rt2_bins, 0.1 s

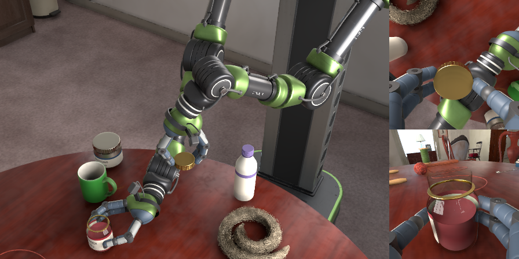R 844 -176 41, 91 -40 -14, -40 -92 0, 56, tips 0 -37 146, 12 36 147, -12 36 147. L 632 -69 170, 0 0 -100, 72 -69 -1, 45, tips 0 32 145, 12 -30 147, -12 -30 147. Camera 1340 385 950, -66 -40 -63, -51 86 0

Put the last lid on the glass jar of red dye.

0 128 128 128 128 128 128 175 128 138 125 128 120 127 128 120 127 128 128 128 128 128 128 195 128 128 128 128 128 128 128 128 128
